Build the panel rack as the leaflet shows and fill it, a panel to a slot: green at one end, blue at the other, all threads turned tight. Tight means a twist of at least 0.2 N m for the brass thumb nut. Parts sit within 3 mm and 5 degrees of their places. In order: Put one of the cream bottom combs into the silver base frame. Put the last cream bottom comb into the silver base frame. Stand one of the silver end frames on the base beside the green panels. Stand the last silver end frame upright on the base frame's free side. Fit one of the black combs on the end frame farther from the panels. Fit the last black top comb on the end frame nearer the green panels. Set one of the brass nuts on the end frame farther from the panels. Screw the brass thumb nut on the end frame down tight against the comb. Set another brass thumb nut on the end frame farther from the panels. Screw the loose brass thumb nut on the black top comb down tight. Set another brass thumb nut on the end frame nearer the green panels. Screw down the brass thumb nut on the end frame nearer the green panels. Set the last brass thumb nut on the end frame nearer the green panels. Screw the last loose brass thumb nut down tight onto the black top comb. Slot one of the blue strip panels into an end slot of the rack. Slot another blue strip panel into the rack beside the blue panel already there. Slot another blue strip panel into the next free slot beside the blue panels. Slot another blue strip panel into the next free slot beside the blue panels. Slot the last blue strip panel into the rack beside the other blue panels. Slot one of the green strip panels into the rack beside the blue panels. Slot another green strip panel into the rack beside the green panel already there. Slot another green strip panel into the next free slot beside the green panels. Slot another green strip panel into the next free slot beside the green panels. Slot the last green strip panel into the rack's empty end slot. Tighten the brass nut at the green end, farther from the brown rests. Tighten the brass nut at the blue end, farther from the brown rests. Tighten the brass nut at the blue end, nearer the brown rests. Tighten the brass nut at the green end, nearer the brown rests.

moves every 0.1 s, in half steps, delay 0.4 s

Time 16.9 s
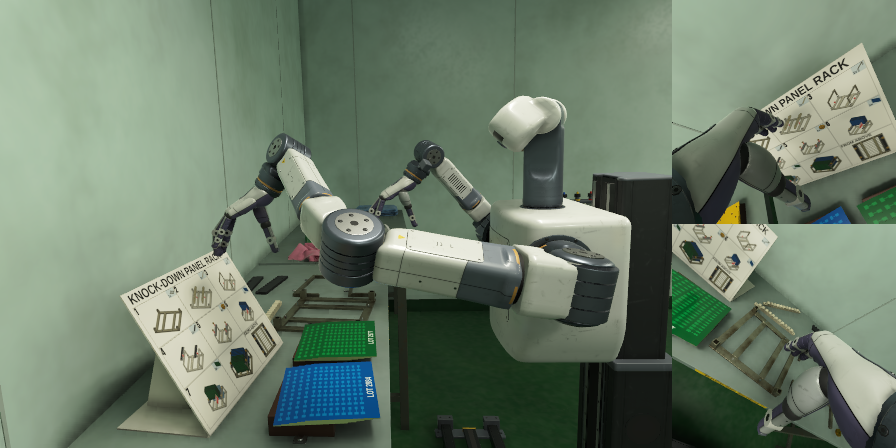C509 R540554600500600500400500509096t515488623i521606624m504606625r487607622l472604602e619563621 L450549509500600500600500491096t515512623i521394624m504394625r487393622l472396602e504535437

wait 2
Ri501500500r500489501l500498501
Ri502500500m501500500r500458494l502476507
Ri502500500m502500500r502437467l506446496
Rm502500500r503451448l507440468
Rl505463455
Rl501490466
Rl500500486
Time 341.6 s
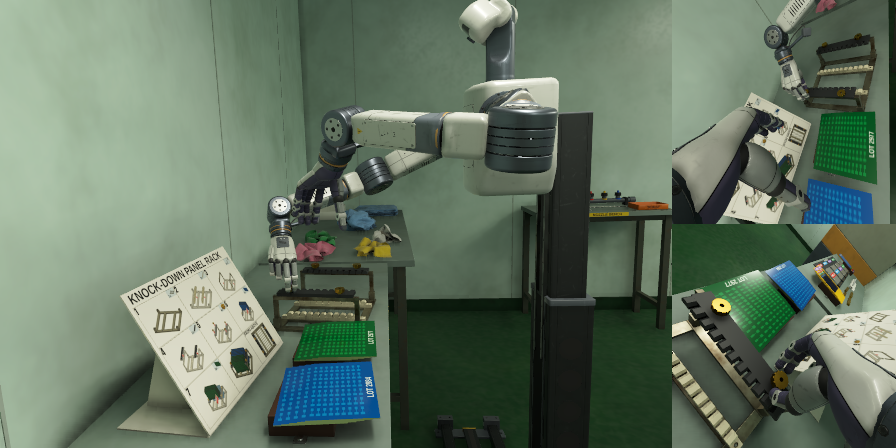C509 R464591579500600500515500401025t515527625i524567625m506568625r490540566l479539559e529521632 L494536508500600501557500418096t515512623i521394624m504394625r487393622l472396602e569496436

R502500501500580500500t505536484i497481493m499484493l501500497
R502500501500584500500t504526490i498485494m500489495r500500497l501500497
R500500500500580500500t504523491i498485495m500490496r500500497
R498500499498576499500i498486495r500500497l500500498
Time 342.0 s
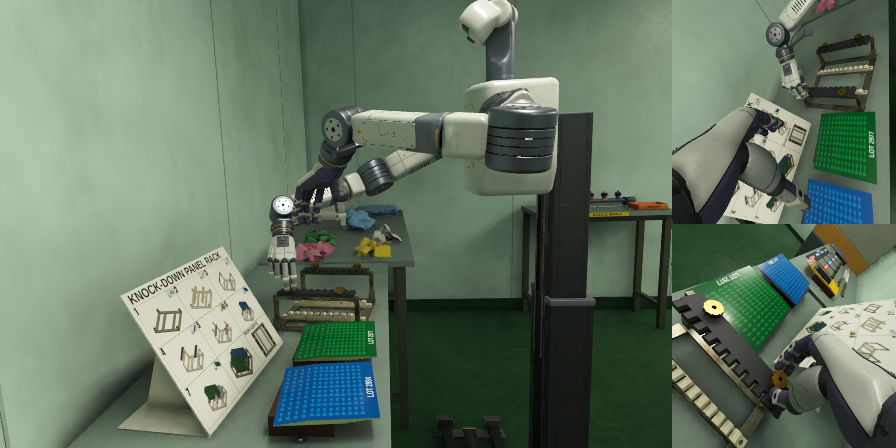C509 R464590579500600501502501400021t515529624i524565625m506565624r490540566l479539559e531523638 L494536507500600501557500418096t515512623i521394624m504394625r487393622l472396602e569496436

R499500497498572499500t504524491r500500497l500500498
R500500500500576500500t503517495i497490497m500494498l500501498e511520505
R500500500500584500500t503516495r500501497l500501498
R497500501500596500500t503518495m500493498l500501498
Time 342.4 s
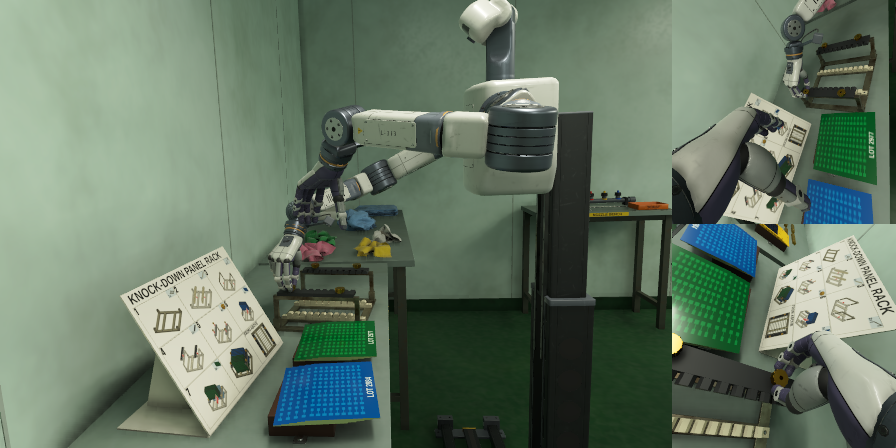C509 R464591580500600501450501414018t514531624i525564625m506564624r490540562l479539556e534524653 L494536508500600500557500418096t515512623i521394624m504394625r487393622l472396602e569496436

R498500499500610500500t503520493i498489496m500492497
R497500501502622501500t504523492i498488496r499501499l500501499
R497500501502626501500t503522492e494528395
R497500501503628499500t503523492m500492497r500501499l500501499
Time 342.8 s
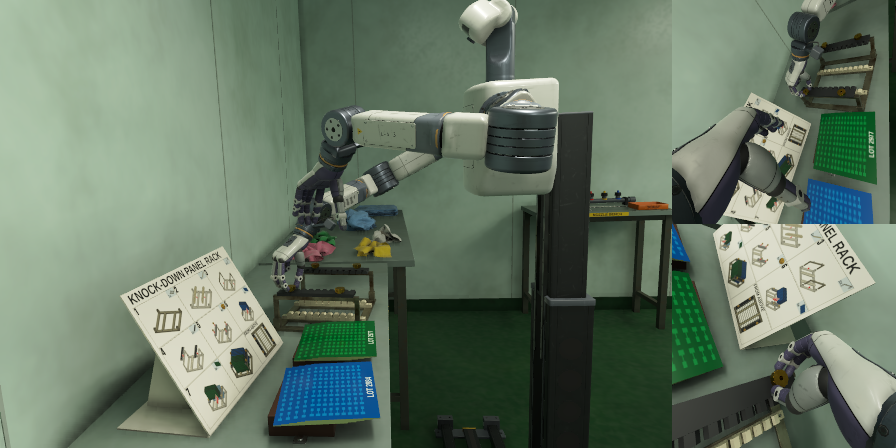C509 R465591580501600500413501451018t514530624i524564625m506564624r490540559l479540553e537527655 L494536508500600500557500418096t515512623i521394624m504394625r487393622l472396602e569497436

R499502502501628498500r500501499e474476371
R499500502503610499500e467450388
R501500503503564499500
hold
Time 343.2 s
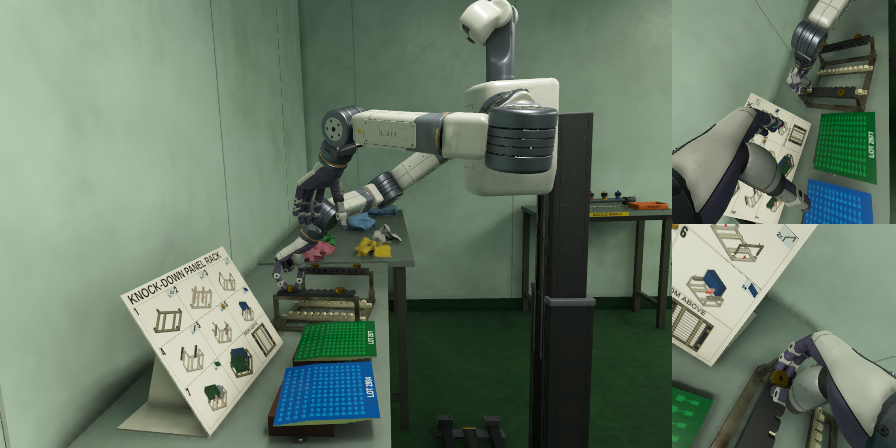C509 R464591579500600499404501527018t515530624i523564625m506563624r490541557l478541551e537534641 L494536508500600500557500418096t515512623i521394624m504394625r487393622l472396602e569497436

R499500504501506498500
Rt505521493i499490497m500493497r500501500
hold
R499500502t504519494i499491497m500494497
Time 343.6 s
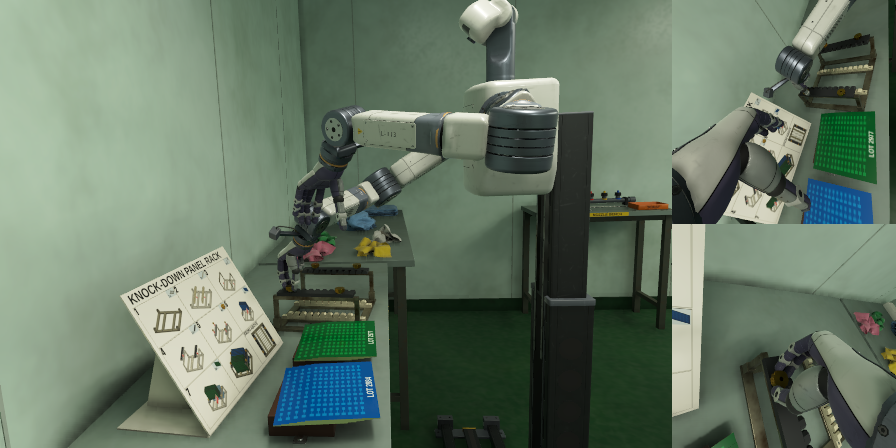C509 R464591579499600499444500583018t513530624i523563625m506563624r490542556l478542551e533529621 L494536507500600500557500418096t515512623i521394624m504394625r487393622l472396602e569497436

R499500502501496498500t501508498i499496499m500497499e495492507
R499500502501486498500t499499500i499501500m500501500r500499500e492488519
R497498501500452500500t499497500i499503500m500503500
R499498502498412499500t500496500i500505500m500505500
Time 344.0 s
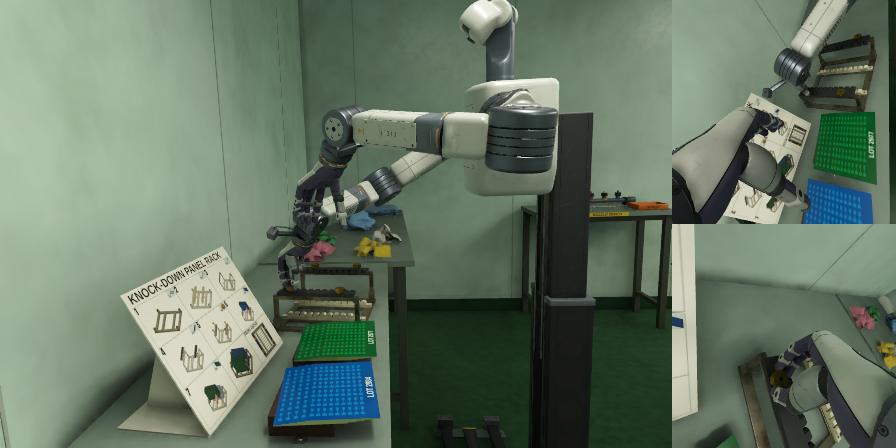C509 R464591580499600500446500584018t514530624i524564625m506563624r490543556l478542551e533529620 L494536508500600500557500418096t515512623i521394624m504394625r487393622l472396602e569497436

R501500503498388499500t500494499i501505500m500506500r500498502l500499503e503492620
R502500504501380498500t501495500m501504501r500498506
R502498501500378500500t501498500r500499506l501498506
R503500499498378499500i500501500e506466587
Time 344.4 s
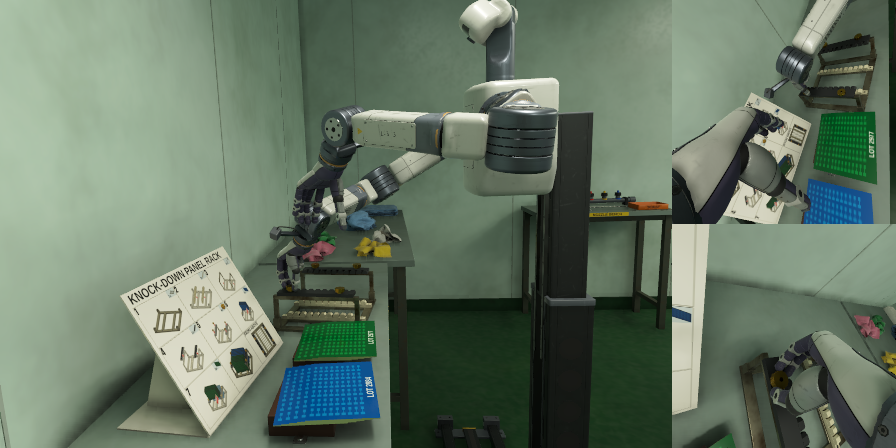C509 R464590579500600500434500576023t514527624i523565625m505565624r490542556l478542551e532528625 L494536508500600501557500418096t515512623i521394624m504394625r487393622l472396602e569497436

R501500498498390499500r500500502l500500503
R501500498498404499500r500500502l500500502
R500500500498416499500r500500502l500500502
R497498501497426501500r500500502
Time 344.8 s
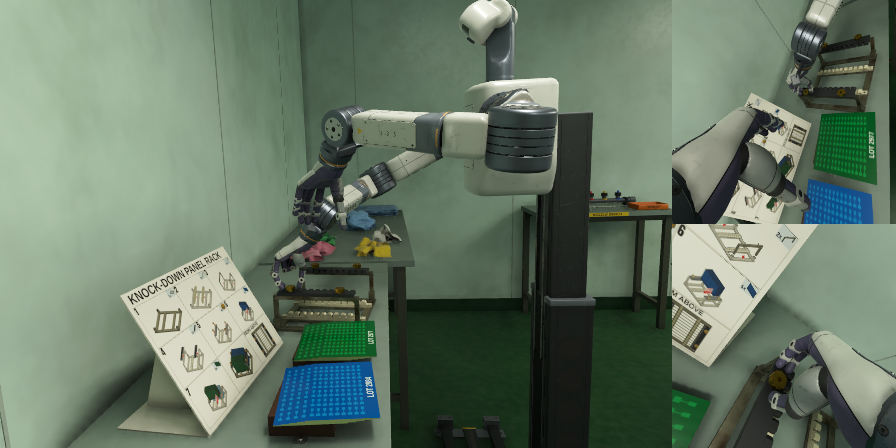C509 R464590580500600501400500506033t514522624i524570625m506571625r490540561l478540555e533525647 L494536508500600500557500418096t515512623i521394624m504394625r487393622l472396602e569496436

R497498501497432501500r500500502
R498498499497434501500
R498500499499432502500
R501502498500428500500
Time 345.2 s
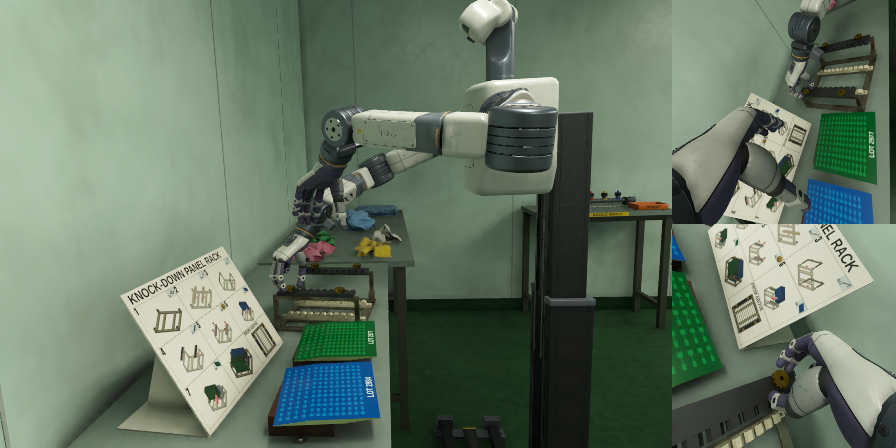C509 R465591580501600501419501441033t515522624i524571625m506571625r490540564l478539558e533518656 L494536508500600500557500418096t515512623i521394624m504394625r487393622l472396602e569496436

R501502498500424500500
R500502500500420500500
R498502499500422500500
R501500498500448500500
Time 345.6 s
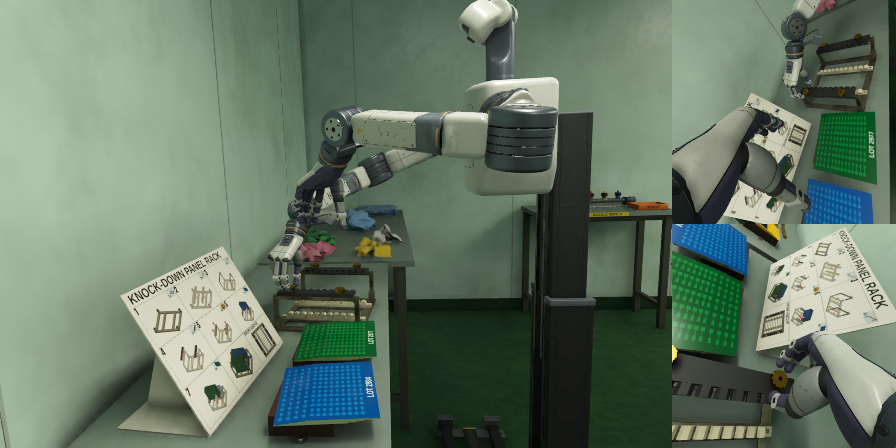C509 R464590580500600500454500411033t515522624i524571625m506571625r490540566l478539559e532518653 L494536508500600500557500418096t515512623i521394624m504394625r487393622l472396602e569496436

R501498498500476500500
R501500503
hold
hold
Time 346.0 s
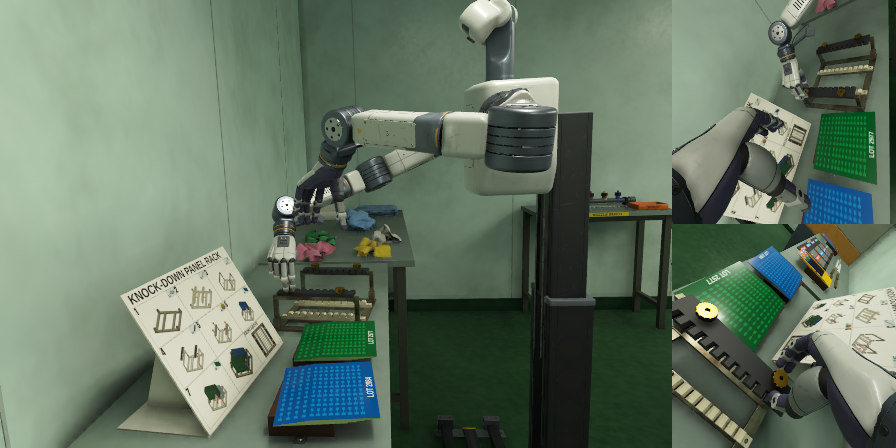C509 R464591580500600500505500400033t515522624i524571625m506571625r490540566l478539559e529520638 L494536508500600500557500418096t515512623i521394624m504394625r487393622l472396602e569496436

hold
Rt500505500i500497500m500495500
R497500501i500496500
R499500502499500502500t500505500m500495500
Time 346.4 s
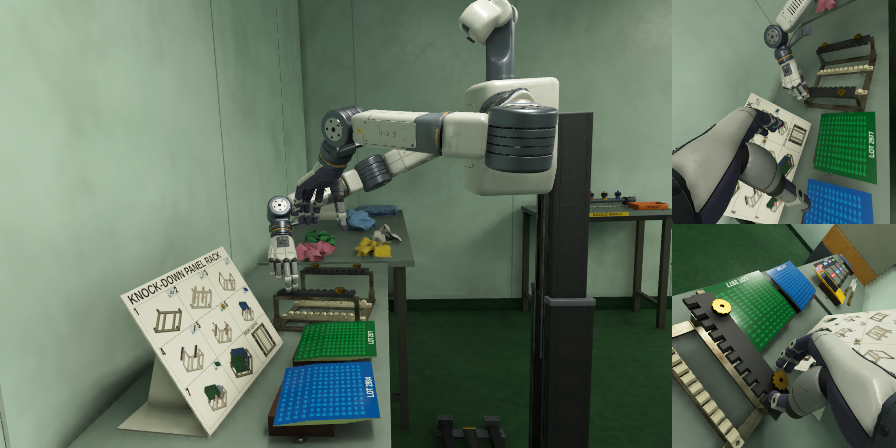C509 R465591579500600500516500401033t515522624i524571625m506571625r490540566l478539559e528519632 L494536508500600500557500418096t515512623i521394624m504394625r487393622l472396602e569496436

R499500502499504502500t500504500i500496500m500496500
R499502502500526500500t500504500i500496500
R499500502500550500500t500501500i500501500m500499500e512506578
R501500503500568500500t502516495i499494498m499492497r500500498l501500499
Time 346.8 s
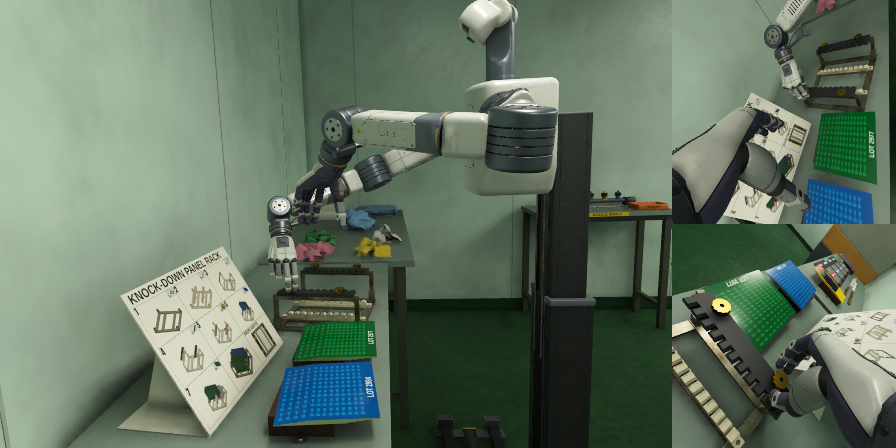C509 R464591579500600500515500401027t515526624i524568625m506567625r490540566l478539559e528519632 L494536508500600501557500418096t515512623i521394624m504394625r487393622l472396602e569496436

R502500501500578500500t504531487i498486495m499485493r500500497l501500497
R503500499498576499500t506537483i497482493m499482491
R502498497499572502500t506533485m500484492r500500497l500500497e502470547
R502498497500564500500i497481493m500484492r500500497
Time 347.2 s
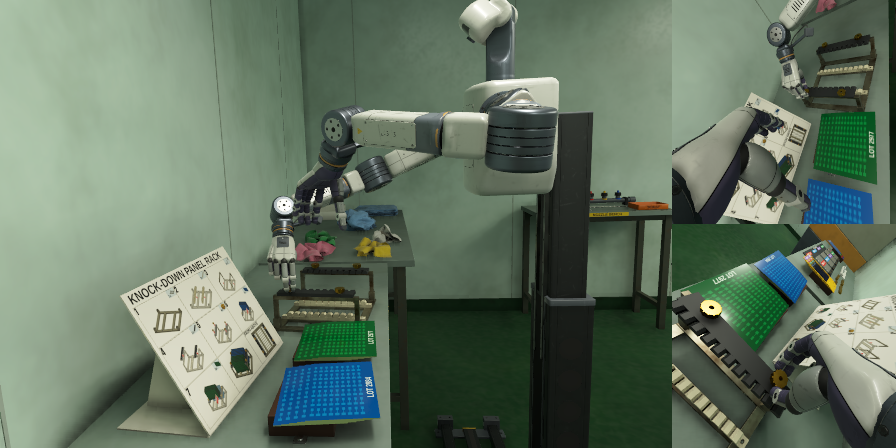C509 R464591579500600501499501400022t514528625i524566625m506564626r490540566l478539559e529520640 L494536508500600501557500418096t515512623i521394624m504394625r487393622l472396602e569496436

R502498497500560500500t507531487i498482494m499485493r500500497l500500498
R501500498500562500500t506528489i498484495m499486494r500500497l501501498
R501500498500566500500t506524491i498487496m499489495l501501498
R501500498500576500500t505519493i498489497m500491496r500501497l500501498
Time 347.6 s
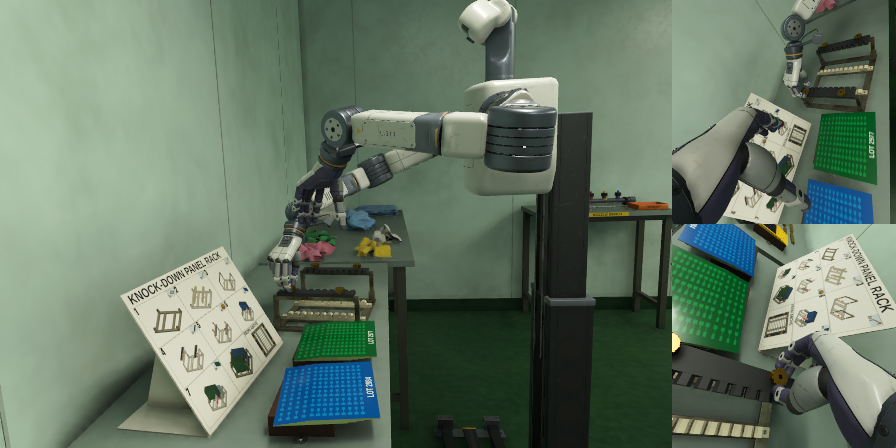C509 R464591580500600501449501414016t513532623i523565625m506562624r490540563l479539556e532517654 L493536508500600500557500418096t515512623i521394624m504394625r487393622l472396602e569496436

R499500497502588501500t504514496i498491498m500493498
R498500499502602501500t504512496i498492498m500494498l500501498e499536451
R497500501502612501500i498491497m500495498r499501499l500501499
R496500499502616501500t503512497i498491498
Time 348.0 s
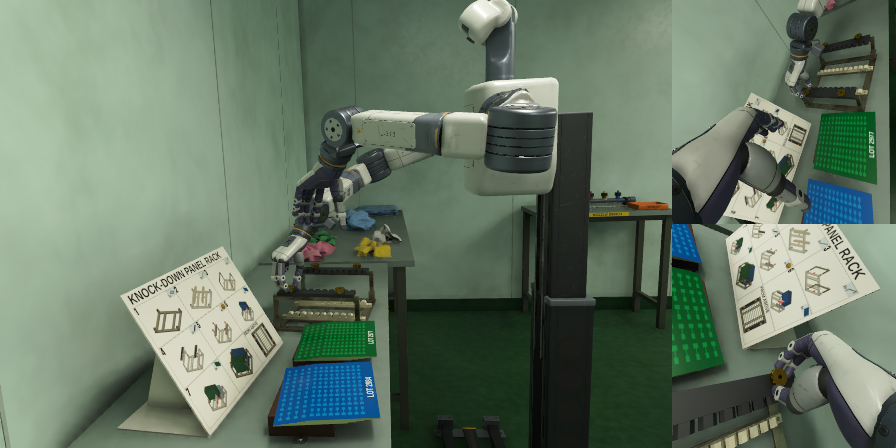C509 R464591580501600500418501442016t514532623i524565625m506562624r491540559l479540553e531515656 L494536508500600500557500418096t515512623i521394624m504394625r487393622l472396602e569496436

R496500499503618499500t502516495i498490497m500495498r499502499e491524392
R496498502503618499500t503523492i498488496m499493497
R498498503503614499500i498490496
R498500503504578501500t505523492i499491497
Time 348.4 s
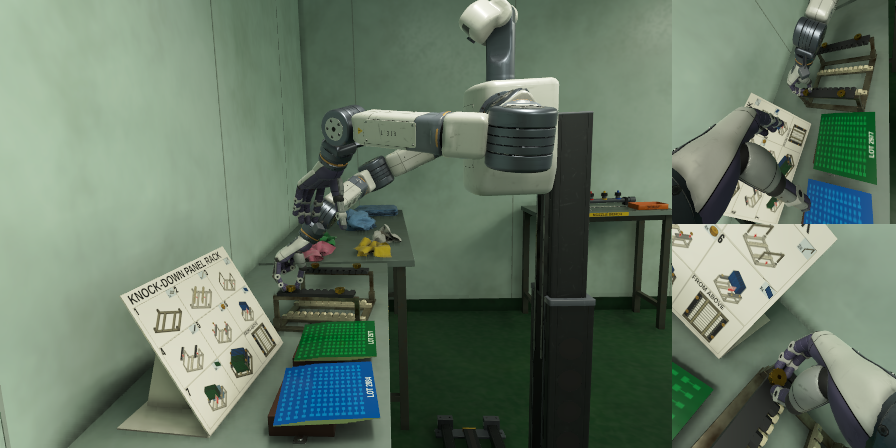C509 R465591580501600499400501505018t515530624i524565625m506561625r490541557l479541551e532522648 L494536508500600500557500418096t515512623i521394624m504394625r487393622l472396602e569496436

R498500503504536501500t506522493m500494498
R497498505503510499500t507524492i499490497
hold
Rt506522493i498491497
